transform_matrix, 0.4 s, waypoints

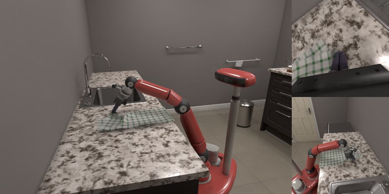R 346 -489 948, 24 -50 -83, -93 -37 -5, 2. Camera 1134 317 1415, -77 -54 -33, -57 82 -3
matrix: 0.283 -0.928 0.241 0.346 -0.785 -0.369 -0.497 -0.489 0.551 -0.049 -0.833 0.948; gripper: 0.002

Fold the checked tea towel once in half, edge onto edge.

matrix: 0.283 -0.925 0.253 0.347 -0.786 -0.375 -0.492 -0.486 0.550 -0.059 -0.833 0.960; gripper: 0.000
